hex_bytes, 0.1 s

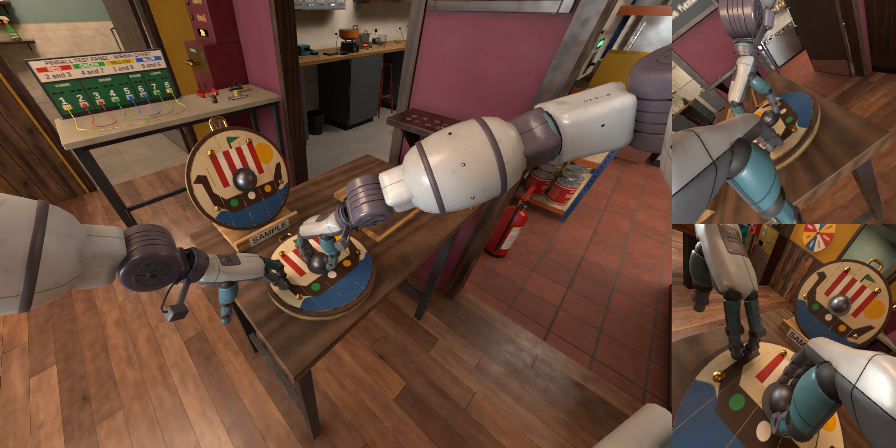R -45 517 457, 0 100 0, -84 0 54, 47, tips 21 25 153, 30 91 155, 5 94 154. L -188 523 340, 3 100 4, -78 5 -62, 119, tips 21 14 152, 30 -130 154, 6 -130 154. Base. Head -23 41. Camera 1383, 0 65 76, 100 0 0

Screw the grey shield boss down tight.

7FF8048017FD8009D1BA3800800800800800800800800800800800800800800800000800800800800800800800800800800800800800800
